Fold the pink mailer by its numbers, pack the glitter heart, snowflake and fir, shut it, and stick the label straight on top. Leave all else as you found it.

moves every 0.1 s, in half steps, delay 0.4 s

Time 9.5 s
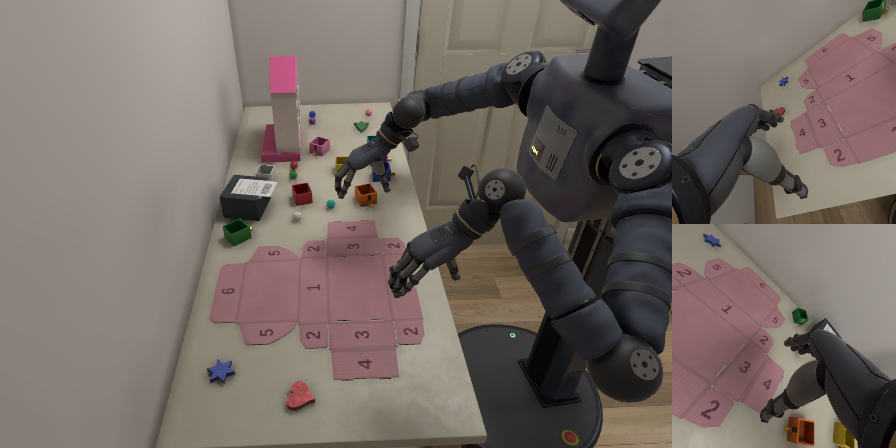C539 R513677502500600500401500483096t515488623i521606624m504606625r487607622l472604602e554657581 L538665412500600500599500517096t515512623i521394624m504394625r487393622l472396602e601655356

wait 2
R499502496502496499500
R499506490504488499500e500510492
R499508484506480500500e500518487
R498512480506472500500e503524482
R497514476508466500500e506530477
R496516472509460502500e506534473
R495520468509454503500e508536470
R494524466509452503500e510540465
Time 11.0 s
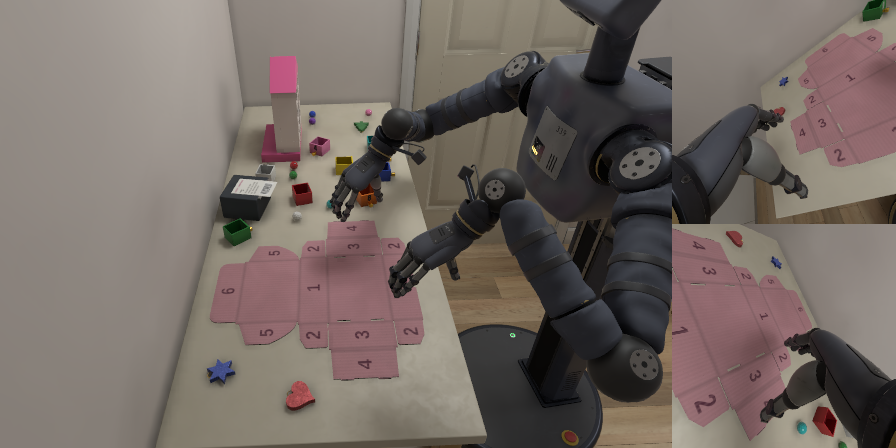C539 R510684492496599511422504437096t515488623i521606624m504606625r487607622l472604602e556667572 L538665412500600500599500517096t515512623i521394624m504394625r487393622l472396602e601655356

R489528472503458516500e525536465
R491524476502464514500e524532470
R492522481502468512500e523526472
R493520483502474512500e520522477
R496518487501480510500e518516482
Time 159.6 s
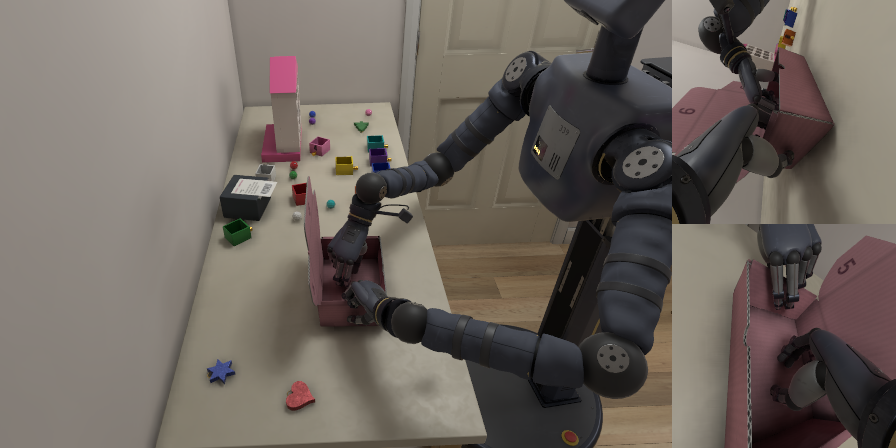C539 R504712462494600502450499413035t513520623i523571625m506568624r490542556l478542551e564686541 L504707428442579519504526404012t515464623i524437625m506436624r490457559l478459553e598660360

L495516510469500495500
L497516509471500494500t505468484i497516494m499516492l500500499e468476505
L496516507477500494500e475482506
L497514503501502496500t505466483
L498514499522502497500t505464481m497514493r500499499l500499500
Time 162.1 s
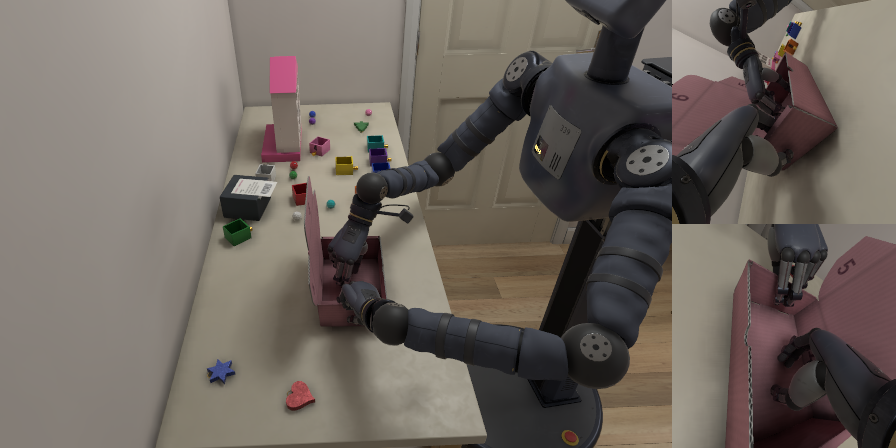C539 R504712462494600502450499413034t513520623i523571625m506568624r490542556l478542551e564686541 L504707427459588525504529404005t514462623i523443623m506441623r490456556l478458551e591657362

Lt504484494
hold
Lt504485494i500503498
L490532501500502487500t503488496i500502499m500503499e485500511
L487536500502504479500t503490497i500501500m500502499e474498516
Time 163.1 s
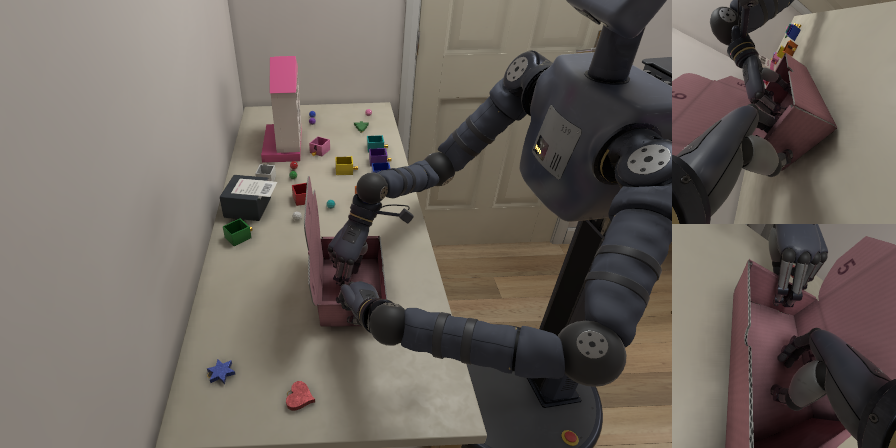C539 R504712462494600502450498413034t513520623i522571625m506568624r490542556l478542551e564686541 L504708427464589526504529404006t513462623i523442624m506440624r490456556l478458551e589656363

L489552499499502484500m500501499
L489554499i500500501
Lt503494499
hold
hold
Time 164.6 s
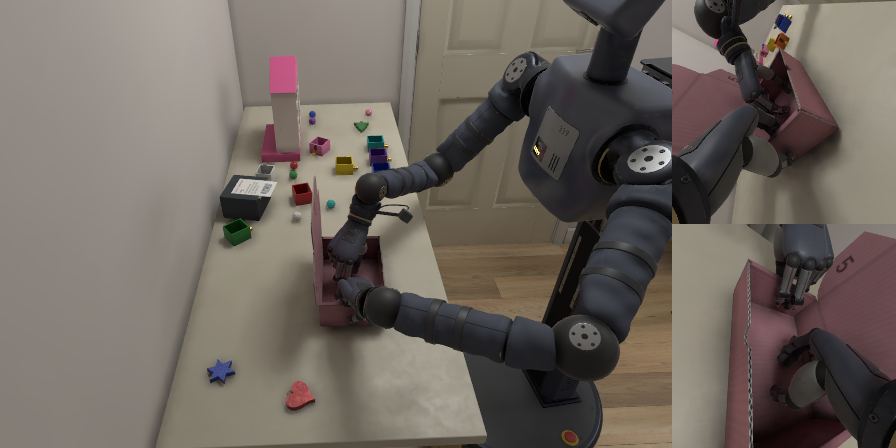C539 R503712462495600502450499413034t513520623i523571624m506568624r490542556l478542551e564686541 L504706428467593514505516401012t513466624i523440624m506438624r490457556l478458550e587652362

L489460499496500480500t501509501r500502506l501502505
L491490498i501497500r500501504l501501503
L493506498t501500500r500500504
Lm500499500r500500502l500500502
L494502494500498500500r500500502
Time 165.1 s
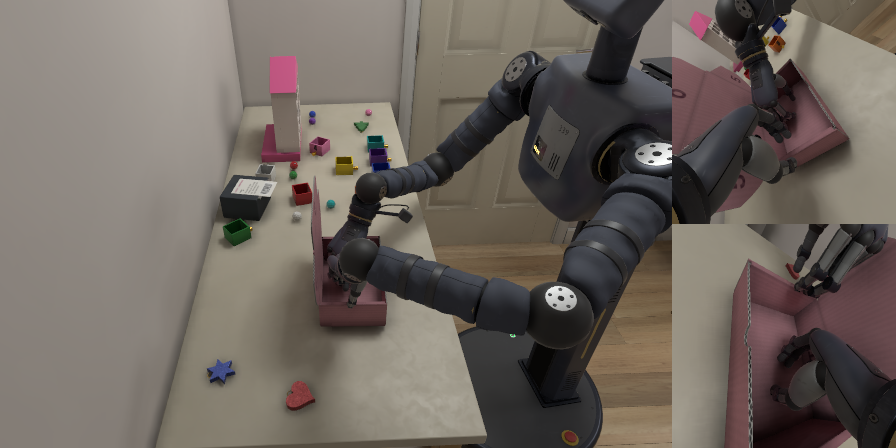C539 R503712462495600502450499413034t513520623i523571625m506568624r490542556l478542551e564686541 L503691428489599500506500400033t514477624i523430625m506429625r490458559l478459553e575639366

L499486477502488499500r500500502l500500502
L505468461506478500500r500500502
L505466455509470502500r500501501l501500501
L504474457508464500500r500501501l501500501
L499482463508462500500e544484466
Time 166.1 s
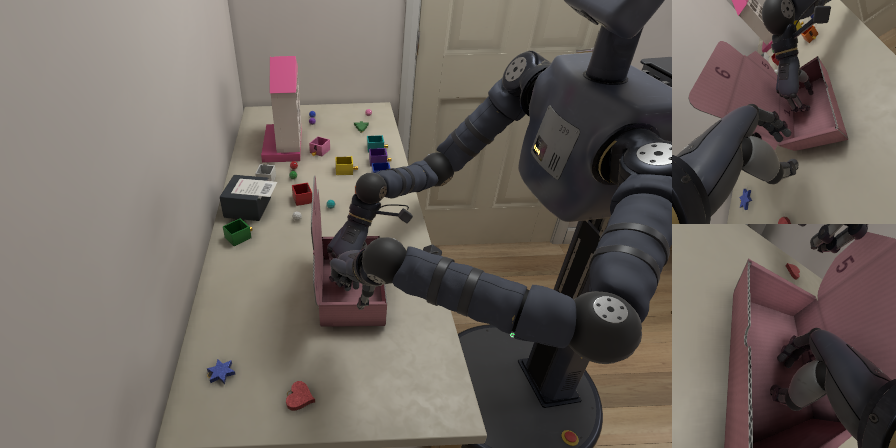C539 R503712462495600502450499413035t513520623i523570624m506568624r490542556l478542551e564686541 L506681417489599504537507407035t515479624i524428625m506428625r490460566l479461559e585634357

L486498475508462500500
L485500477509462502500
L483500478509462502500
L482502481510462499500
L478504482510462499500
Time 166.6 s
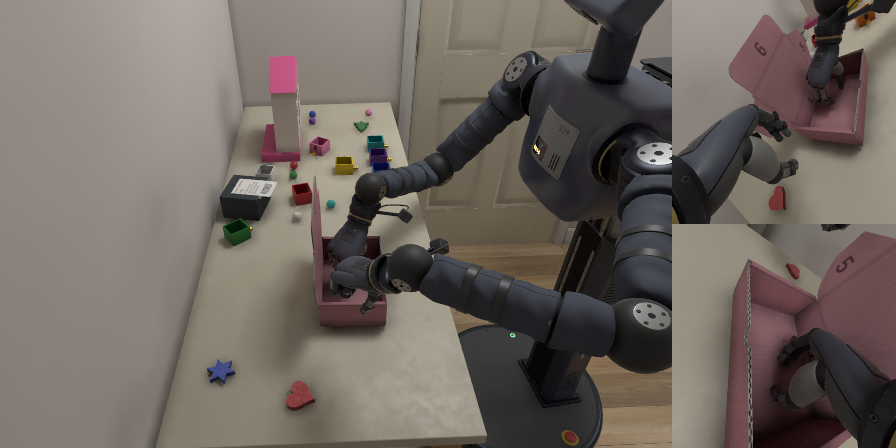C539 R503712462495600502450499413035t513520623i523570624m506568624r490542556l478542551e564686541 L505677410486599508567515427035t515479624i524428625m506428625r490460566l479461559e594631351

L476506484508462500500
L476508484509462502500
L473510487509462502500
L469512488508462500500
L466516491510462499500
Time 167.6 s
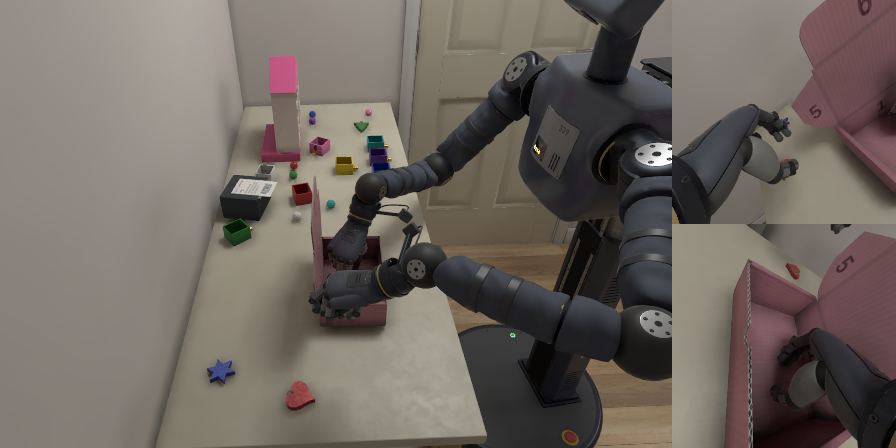C539 R503712462495600502450499413035t513520623i523570624m506568624r490542556l478542551e564686541 L496678403477597512597524491035t515479624i524428625m506428625r490460566l479461559e597634350

L489514547502494501500
L504506549505496503500
L511506545507496504500
L526508523510496505500
L542512506511496507500
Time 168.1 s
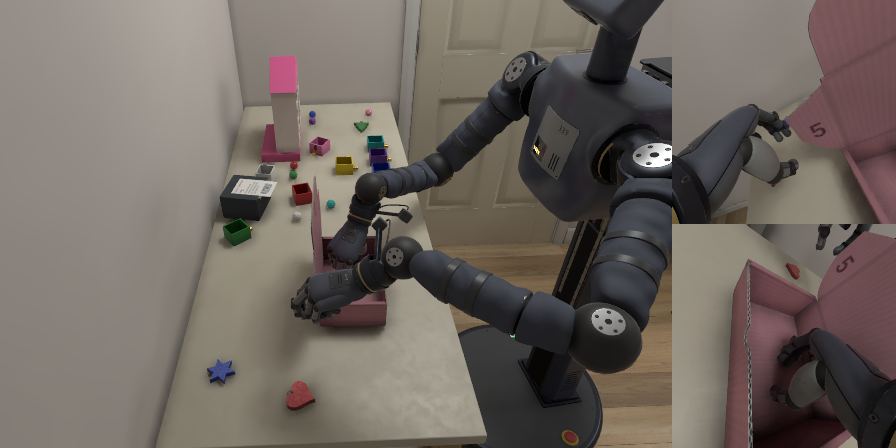C539 R503712462495600502450499413035t513520623i523570624m506568624r490542556l478542551e564686541 L487683409474596511596525512035t515478624i524428625m506428625r490460566l479461559e588640357

L546516499515500514500
L543522504517506520500
L537524512516508526500i499501500e566528482
L531524518516510531500i499503500m501500500e560532490
L522520525512512532500i499505499e553546503
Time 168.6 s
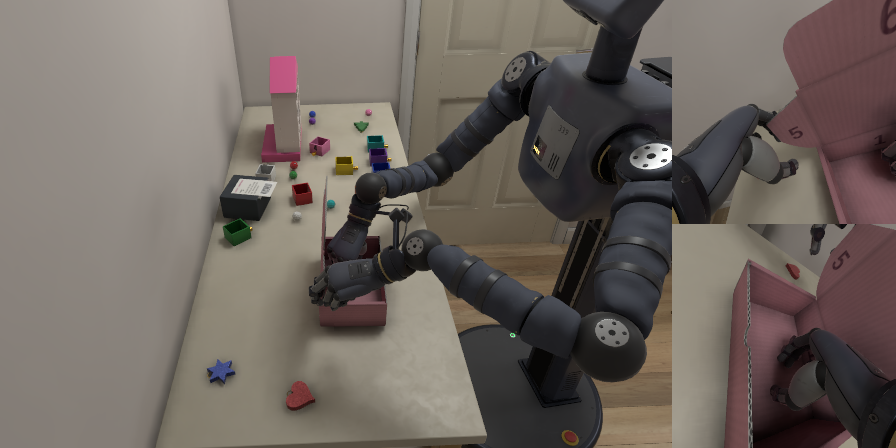C539 R503712462495600502450499413035t513520623i523570624m506568624r490542556l478542551e564686541 L496683417467593518594530518036t515478624i524427625m506427625r490460566l479461559e591645356

L512518532508512533500i500506499e544558514
L500512535504512534500i500506499e533564526
L489508539500512534500i500506499e521564533
L477502542492508528500e496552535
L464498546483502520500i501504500
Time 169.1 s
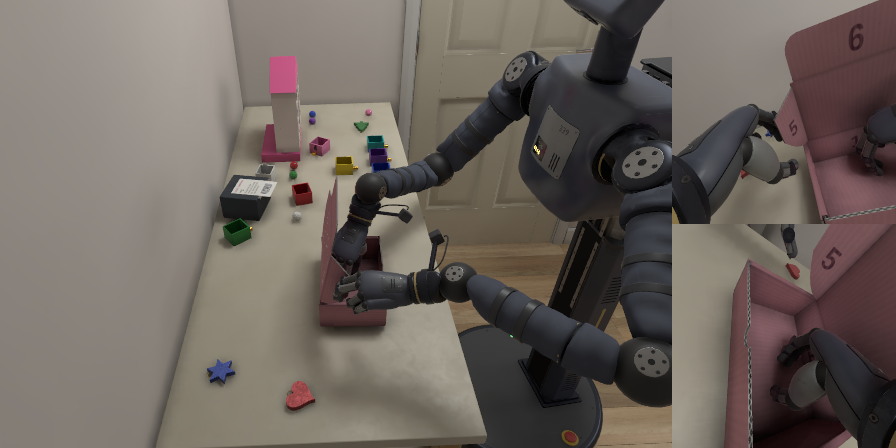C539 R503712462495600502450499413035t513519623i523570624m506568624r490542556l478542551e564686541 L505686421446578533584552515037t515479624i523425626m507427625r490460566l479461559e607653353

L453498546476494516500
L450500540472484513500i501500500
L450506534476476511500i501498500
L450510528478472511500i501496501
L453514523480470508500i501496501
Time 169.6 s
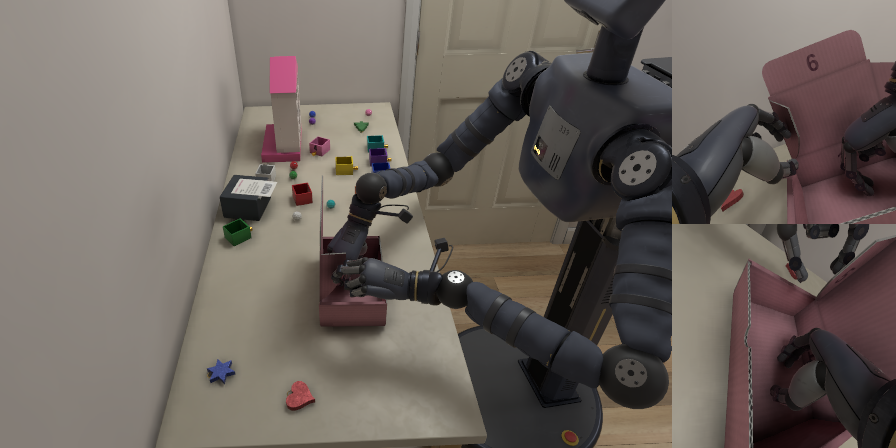C539 R503712462495600502450499413035t513519623i523570624m506568624r490542556l478542551e564686541 L501685432430564531569572506034t515479624i523432625m507427625r490460566l479461559e609667360

L459512517483472507500i501495501e460526560
L487508504496492501500
L514502490510516493500i500495501
L528500475517528488500i500495501
L531500470519530488500
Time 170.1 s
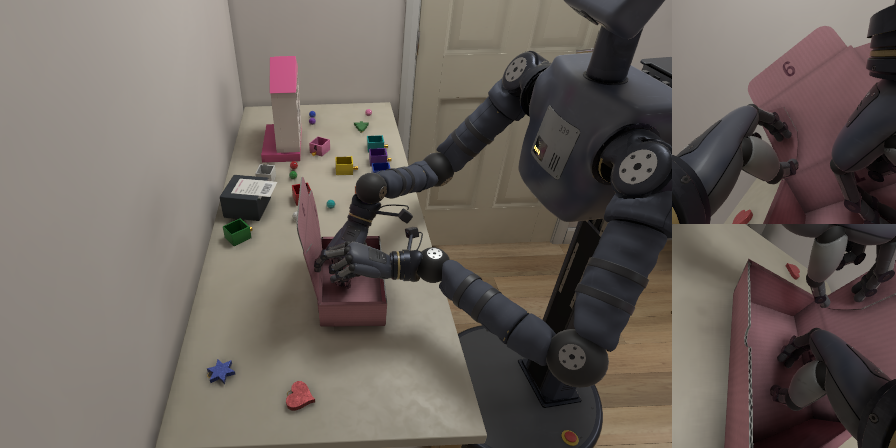C539 R503712462495600502450499413035t513520623i523570624m506568624r490542556l478542551e564686541 L491686439420560501560580506034t515478624i524431625m507427625r490460566l479461559e597677376

L530504468521526487500
L527508465525522486500
L522508454526512484500
L519504446525502480500e534454454
L511500440515494474500i500501499
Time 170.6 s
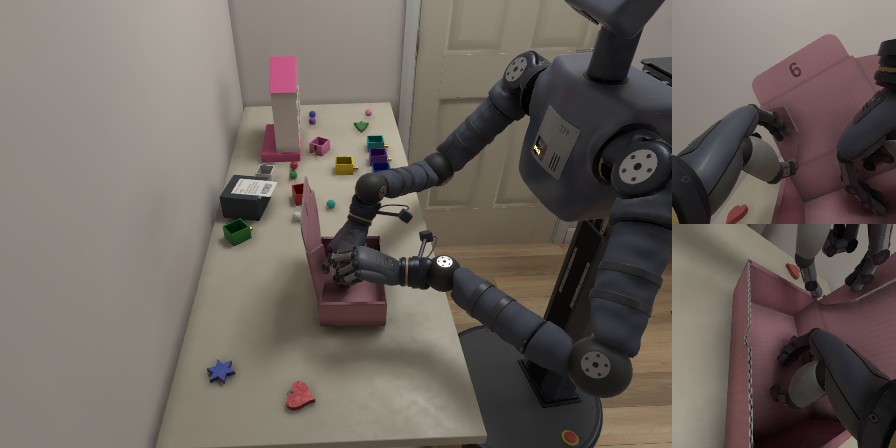C539 R503712462495600502450499413035t513520623i523570624m506568624r490542556l478542551e564686541 L497685436425563520565576504036t515478624i524426626m507427625r490460566l479461559e601673368

L504498444504490472500i500502499
L497500463500494479500
L493504485499498490500
L493508496
hold
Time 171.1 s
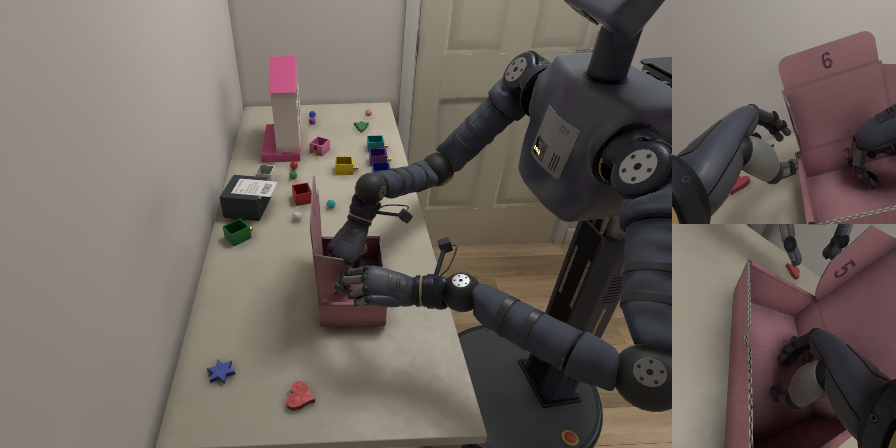C539 R503712462495600502450499413035t513520623i523570624m506568624r490542556l478542551e564686541 L505685423438570535578561514036t515478624i524426625m507427625r490460566l479461559e611661356

hold
L516482504496504495500
L539464511491510490500
L545462524483516486500
L536474535478520482500
L525486541477522478500
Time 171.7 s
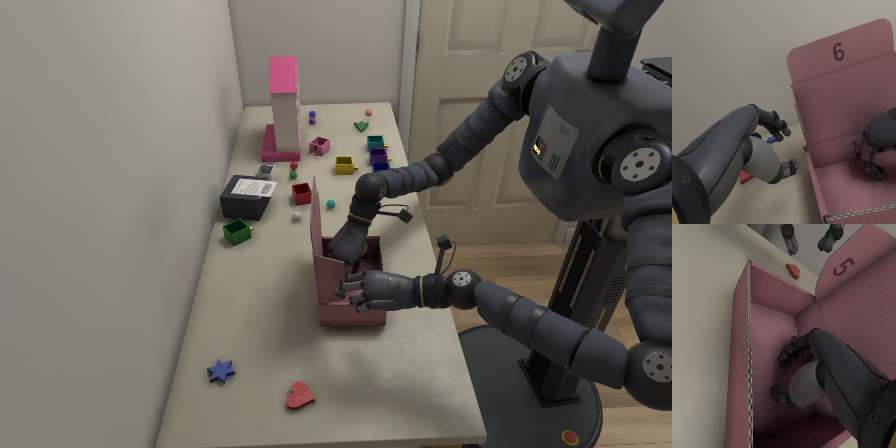C539 R503712462495600502450499413035t513520623i523570624m506568624r490542556l478542551e564686541 L505685420442574534581556515036t515478624i524427625m507427625r490460566l479461559e610655352

R500544506 L515498542477522478500
R500524506 L505508543477522478500
R500500506 L494518543477522478500e436476515
R501482504t502507499i500497500r500501500 L489526545477522478500
R502462506t500493502i501502501m501504502r500498510l501497508 L487532548477522480500
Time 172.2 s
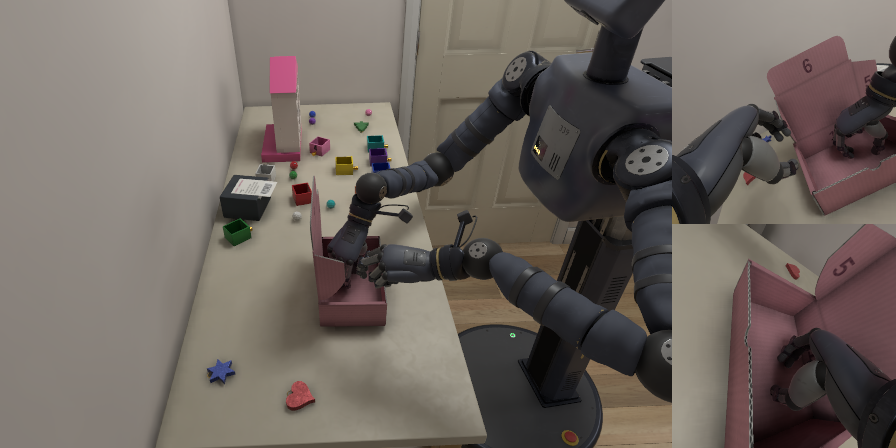C539 R503712462495600502450499413035t513520623i523570624m506568624r490542556l478542551e564686541 L517676427457586528589546495036t515478624i524427625m507427625r490460566l479461559e608643348

R508442519499502502500m501504501 L483544549477522480500
R511448524498504501500 L481544539480518483500
R507474515i500501500m500501500r500500502 L487524521
L495506504498502499500
hold
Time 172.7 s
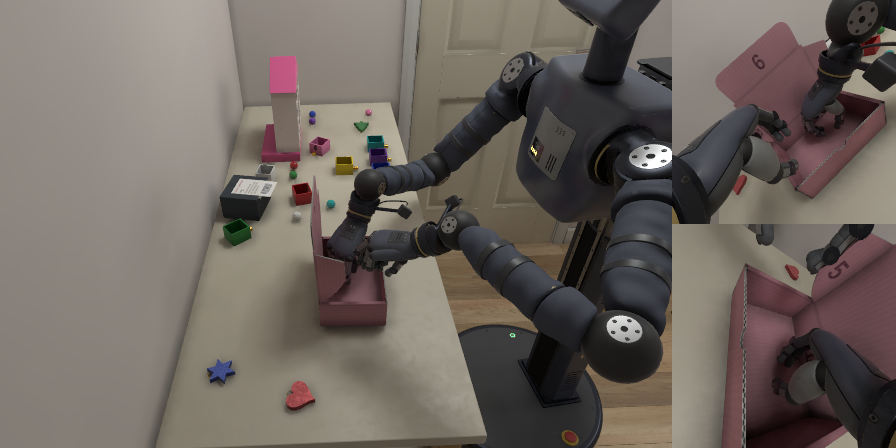C539 R503708463496600503450500413026t516528623i523569625m506569625r490542558l478541553e563685542 L518682439479597514592524468036t515478624i524427625m507427625r490460566l479461559e591639354

hold
hold
R504492507 L500504508498502499500
R509480516500502500500 L498512515494506495500
R513460536497512503500 L483538528491510490500
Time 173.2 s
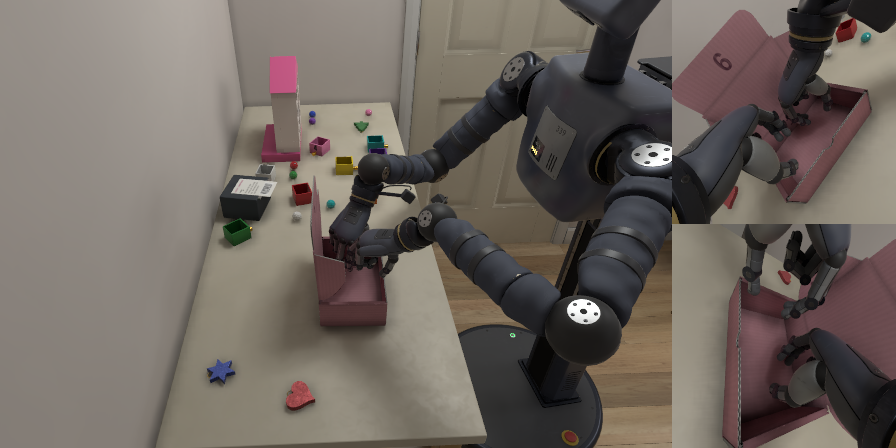C539 R505701466496600502449499414036t515522625i524572626m506572625r490540566l479539559e562685544 L515688443487599506590514459036t515478624i524427625m507427625r490460566l479461559e583639359

R515444556495522504500 L465566538486514488500
R514438573492528502500 L461574537486514488500
R509442577490534503500 L464572527489510493500
R505450572490536503500 L472564517495504497500
R503456566490538503500 L481556508e487520525
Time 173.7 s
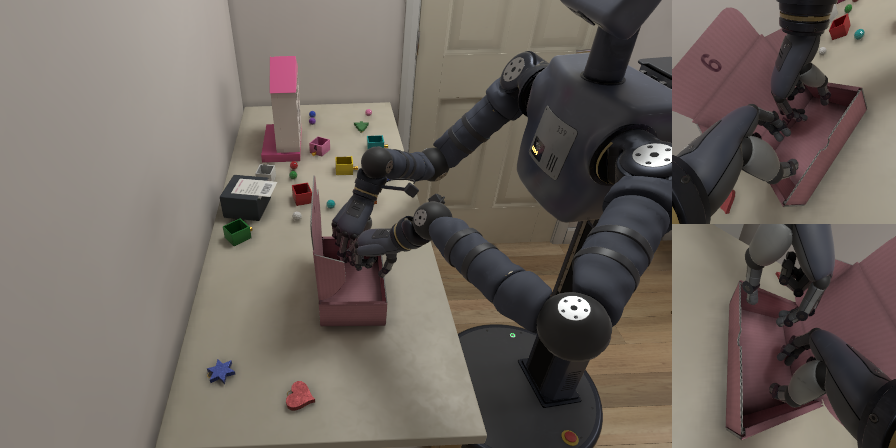C539 R507697469495600501446498416036t515522625i524572626m506572625r490540566l479539559e563685547 L514691446491600503589510455036t515478624i524427625m507427625r490460566l479461559e579639363

R497462559490538503500 L490540503500500500500
R492470555491538505500 L496528501
R487478552491536505500 L501520502
R483484547490536503500 L502524499
R475490541490538503500 L501534498i500499501
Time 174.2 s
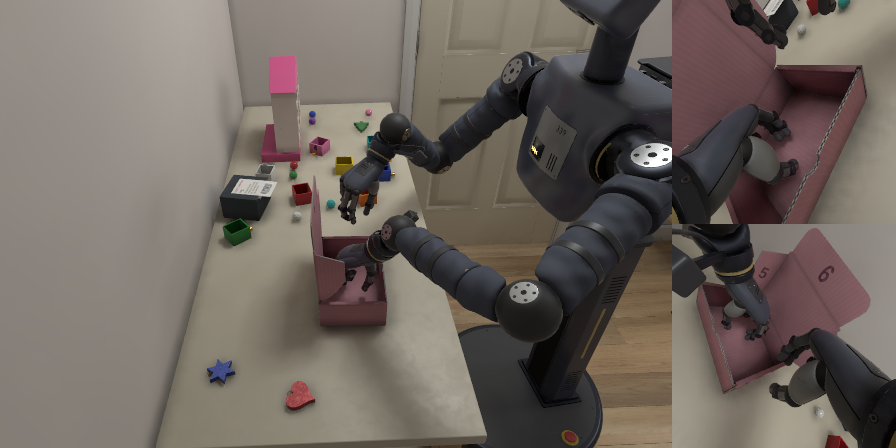C539 R509682488490599495423489437036t515522625i524572626m506572625r490540566l479539559e568685557 L506709453497600495585500448036t515478624i524427625m507427625r490460566l479461559e570645375

R469496535491538505500 L501540498m499501500
R461504529493536504500 L503542495t501495499i500500501m499503499r500500499l500500499
R453510525490536503500 Lt502489499i500501500m500505499r500500497l500500497
R442518515490538503500 Li500501500m500504499
R433526506492534502500 Lr500500497l501499497
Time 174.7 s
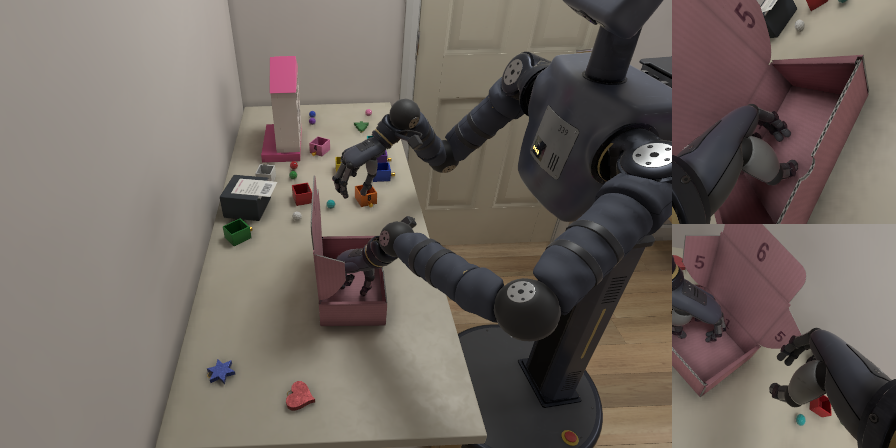C539 R506675501484598490407481469036t515522625i524572626m506572625r490540566l479539559e573687560 L505712453497600496585501448036t514480624i524429625m507427625r490460566l479461559e569647376

R433532491494524502500 Lt502488499i500502500r500500497
R441532478497514503500 Lt502489499r500500497l501499498
R466522462499508502500 Lt502490499r500500497l500500498
R491510450498504501500 Lt502491499m500499500l500500498
R507504448495504504500 Li501501500r500499497l500500498
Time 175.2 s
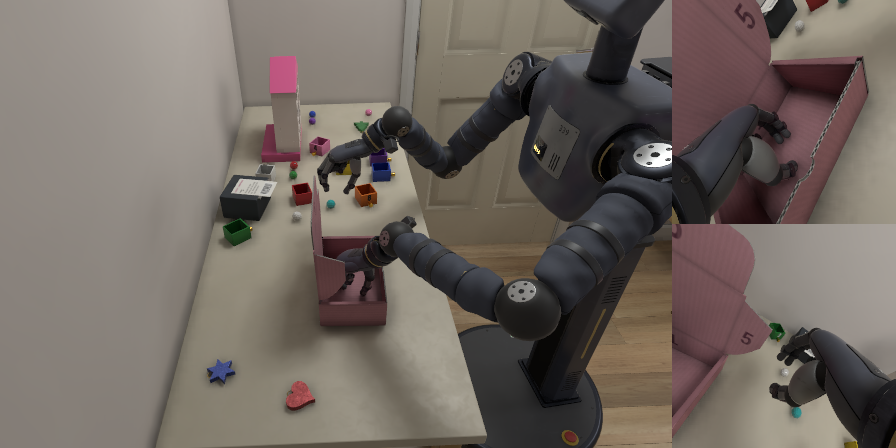C539 R494678507476596488403477503036t515522625i524572626m506572625r490540566l479539559e573689555 L505712454497600496585501448034t513480624i523429625m506432624r490460563l479460556e569647376

R515506454493504504500e509508483 Lt502492499r500499498l500499499
R530508474491504505500e524512503 Lr500499499
R543508495490502507500e543520518 L503542495t502489499i500503500m500501500r500499499l500499499
R548514500485498513500
R545518497482494518500 Lr499499499
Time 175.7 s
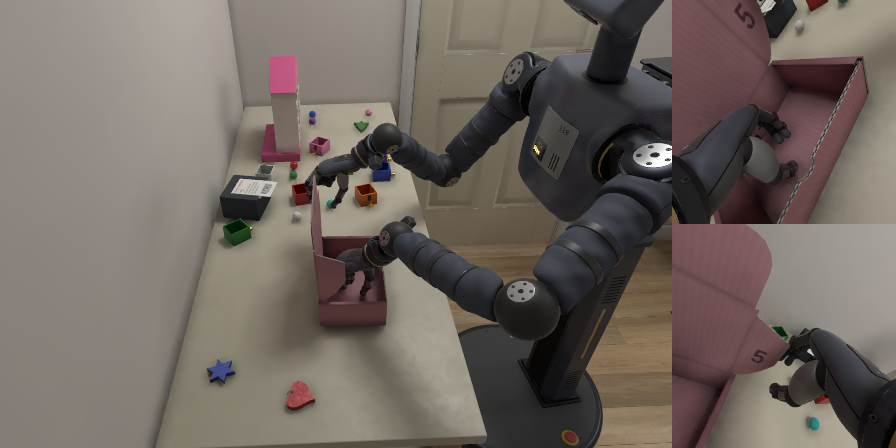C539 R488682497473595487404474512036t515522625i524572626m506572625r490540566l479539559e572690545 L505712454497600496585501448034t513480624i523430624m506432624r490460559l479460553e569647376

R539520490480492525500 Lr499499499
R530520482482492531500i500496499
R523518474487490533500i500494499
R515514468491490534500
R504510463496488535500i500494499
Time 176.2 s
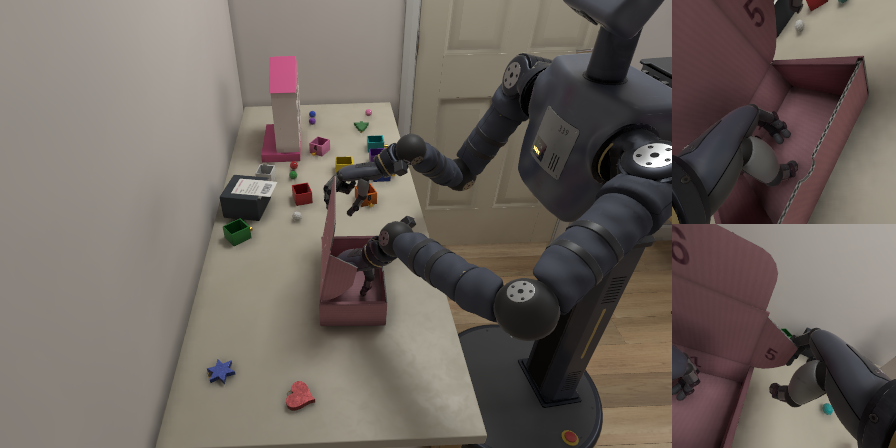C539 R499684494463590476407465515037t515522625i524576626m506573625r490540566l479539559e585696550 L505712454497600496585500448034t513480624i523430624m506432624r490458557l478458552e569647376

R492506461500488534500
R480500454508492527500i500495499e500504479
R470496449517496520500e467502474
R458498450522506516500i500498500e449500463
R453502456525516513500i500501501e446500454
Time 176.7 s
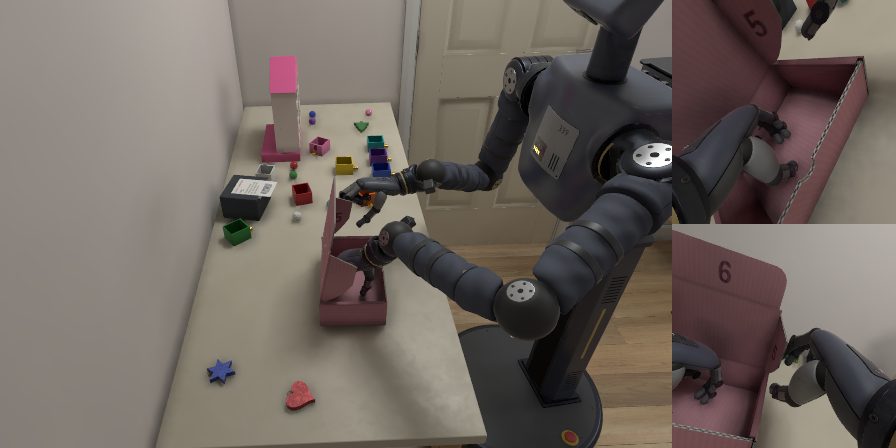C539 R505686487440572464421440512036t515521625i524573625m506572625r490540566l479539559e605699554 L505712454497600496585500448034t513480624i523430624m506432624r490458557l478458551e569647376

R453504462524524511500e450498444
R455508470520528511500i501503501e455496442 Lt502490499i500502500m500499500r500499499
R456512473518530511500i501504501e455492447
R463512480516526510500e454488460 Lt502491499
R488506495504506501500i501504501e471490509 Lt502489499
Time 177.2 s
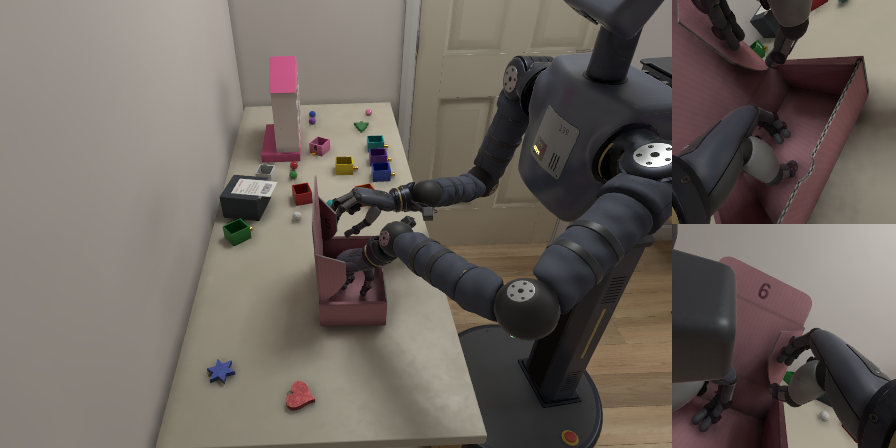C539 R498684476427564476434425503034t515521625i523568625m506572625r490540566l479539559e597700545 L505712454497600496585500448034t513480624i523430624m506432624r490458557l478458551e569647376

R516500512491482492500i501505500e496496556 Li500503500m500501500
R530500522484472488500i501505500e515500577
R531500528481470487500
R528502531479474485500i500503500
R526504536476478484500i500502500
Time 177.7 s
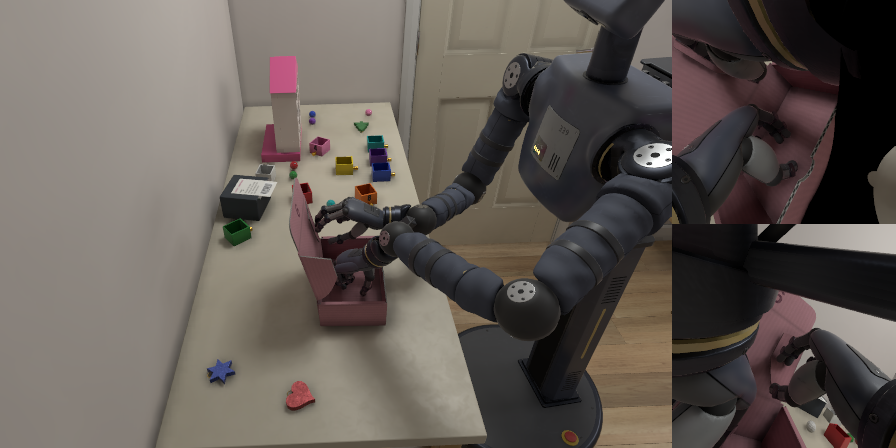C539 R490685471419559500441419505034t515521625i524570625m506572625r490540566l479539559e586697536 L505712454497600496585501448034t513480624i523429624m506432624r490457556l478458551e569647376

R522506544476488482500
R516504554477498480500
R509500558486506473500i500498500e504484549
R502498554497510470500e484482538 Lt502490499i501502500m500499500
R497498532502508480500 Lt502491499
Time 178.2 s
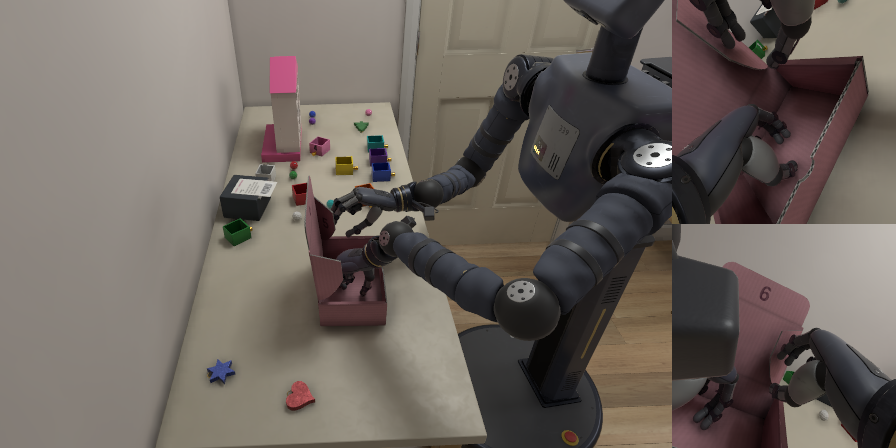C539 R500685478430565470431427504037t515521625i524574625m506572625r490540566l479539559e592696557 L505712454497600496585500448034t513480624i523430624m506433624r490457556l478458551e569647376

hold
R494504500501500498500 Lt502490499
Lt502489499m500501500
Li500503500
Lt502488499
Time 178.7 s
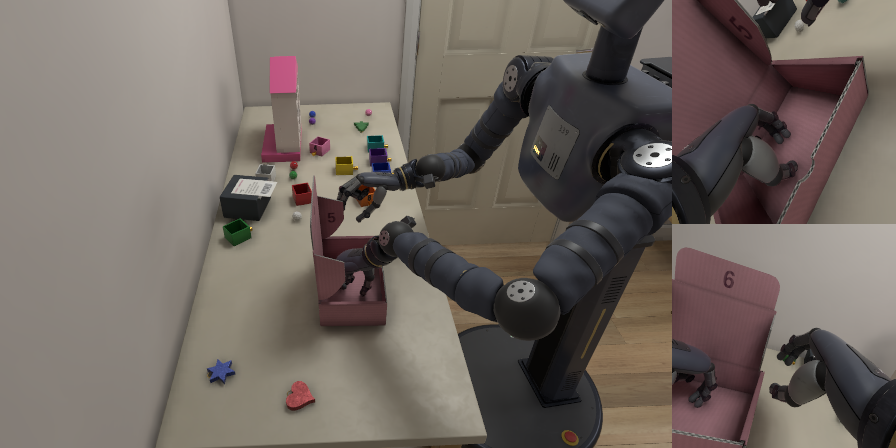C539 R505684491442574464419443514036t515521625i524573625m506572625r490540566l479539559e593692568 L505712454497600496585500448034t513480624i523430624m506432624r490457556l478458551e569647376

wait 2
R494504500
Lt502491499i500502500m500499500
Lt502492499
Li500501501m500498501r500500501
Lt502491499i500502500m500499500l500500501
R490486503t500493500i499507500m500507500 Lt502488499i500503500m500501500
R488456510501498498500 Lr500500499l501500500
R483428505503496495500i500505500 Ll500500499
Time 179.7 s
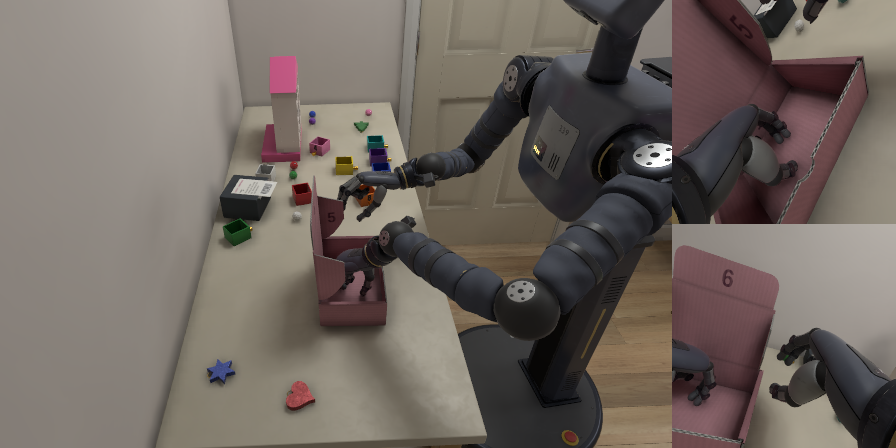C539 R505684491443574465418444514036t515521625i524573625m506572625r490540566l479539559e593692568 L505712454497600496585500448034t513480624i523430624m506432624r490457556l478458551e569647376

R475412493504494493500e415472488
R468408476503492491500e397466471 Lt502490499i501502500
R463410467505490490500 Lt502492499m500499500l501500500
R461414455505490490500 Li501501500m500498500r500500501l501500501
R458420446505490490500 Lt502493500r500500502l501501502
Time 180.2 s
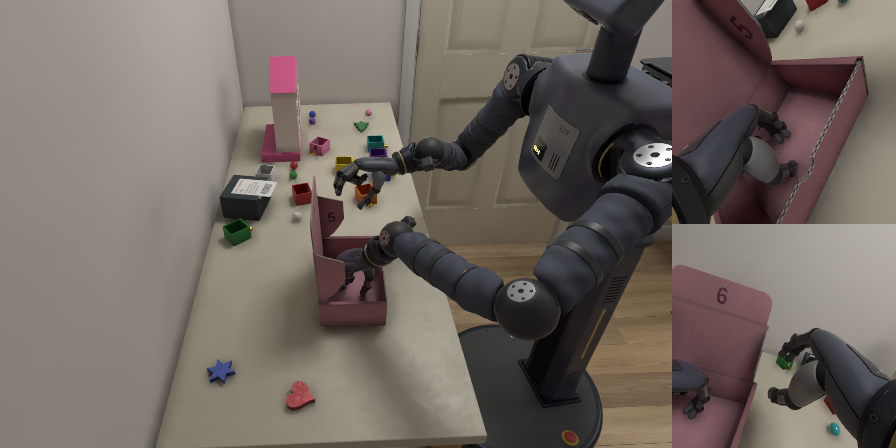C539 R504672492445576465417445511049t515515625i524579625m506579625r490540566l479539559e587690568 L505712454497600496585501448034t513480624i523430624m506432624r490457556l478458551e569647376

R458430437505490490500 Lt502490499i500502500m500501500
R455440428506490492500 Lt502489499r499500500l501500500
R455460428504492493500 Lt502488499i500503500r500500499l500499499
R459488433503496495500 Lr500500498
R465512454501498498500t500505499i500499500m500498499 Ll500500499
